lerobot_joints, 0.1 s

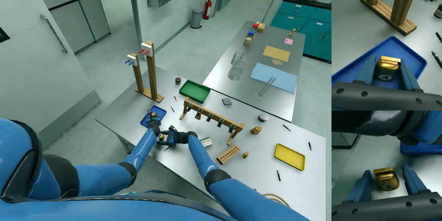R joints -23 20 43 68 -54 78, 483 139 23, 6 84 -53, 100 -7 0, 64. L joints -7 10 59 -59 -26 -108, 639 230 31, 80 27 -53, 33 -94 2, 45. Torso joints 805. Base. Camera 101 16 900, 56 13 -82, 22 -98 0
{"right_j1.pos": -23.1, "right_j2.pos": 20.0, "right_j3.pos": 42.7, "right_j4.pos": 68.5, "right_j5.pos": -54.1, "right_j6.pos": 77.7, "right_grip.pos": 68, "left_j1.pos": -7.1, "left_j2.pos": 10.0, "left_j3.pos": 59.1, "left_j4.pos": -58.8, "left_j5.pos": -25.6, "left_j6.pos": -108.0, "left_grip.pos": 48, "t1.pos": 804.8, "forward.pos": 0.0, "left.pos": 0.0, "turn_left.pos": 0.0}

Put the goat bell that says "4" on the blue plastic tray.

{"right_j1.pos": -23.1, "right_j2.pos": 20.0, "right_j3.pos": 42.5, "right_j4.pos": 68.5, "right_j5.pos": -54.1, "right_j6.pos": 77.6, "right_grip.pos": 32, "left_j1.pos": -7.2, "left_j2.pos": 10.1, "left_j3.pos": 58.5, "left_j4.pos": -60.3, "left_j5.pos": -25.3, "left_j6.pos": -106.4, "left_grip.pos": 66, "t1.pos": 804.8, "forward.pos": 0.1, "left.pos": 0.0, "turn_left.pos": 0.0}
